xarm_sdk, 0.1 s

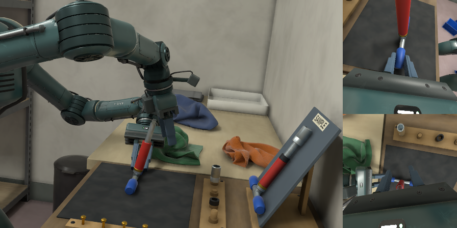R 519 -47 130, 28 12 -95, 18 -98 -7, 46. L 460 29 19, -14 -72 -67, -98 19 0, 23. Base. Camera 379 -1041 420, 14 96 -23, 99 -12 10
right.set_servo_cartesian([519.4, -46.9, 129.6, -175.5, -17.0, 8.8])
right.set_gripper_position(358)
left.set_servo_cartesian([459.6, 29.0, 18.7, 179.8, -47.6, -101.0])
left.set_gripper_position(180)
base.move(0.0, 0.0, 0.0)

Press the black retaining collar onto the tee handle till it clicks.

right.set_servo_cartesian([553.7, -77.7, 132.9, -176.5, -19.5, 9.1])
left.set_servo_cartesian([459.7, 28.9, 18.7, 179.8, -47.7, -101.0])
left.set_gripper_position(4)
base.move(-0.1, 0.1, 0.0)
